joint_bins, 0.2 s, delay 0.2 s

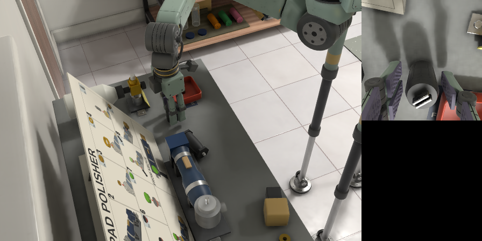R joints 46 99 -82 114 -78 93 -134, 656 90 34, 0 0 -100, 38 -92 0, 49. Torso joints 592. Camera 668 914 884, -3 -68 -74, -99 12 -7

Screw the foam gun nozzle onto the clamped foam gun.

129 127 129 128 128 127 127 54 128
